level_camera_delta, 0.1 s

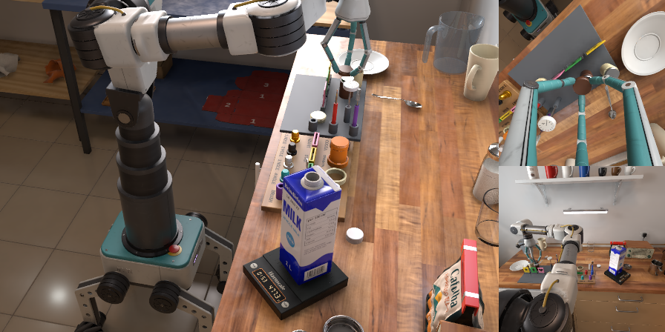R 248 764 1335, -1 100 0, 98 1 20, 33, tips 0 -22 198, 20 12 199, -22 12 199. Base. Camera 1770, 0 63 77, 100 0 0

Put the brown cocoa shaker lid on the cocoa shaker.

R511511506500499499485t500518495i474484489m527486490 B500500500
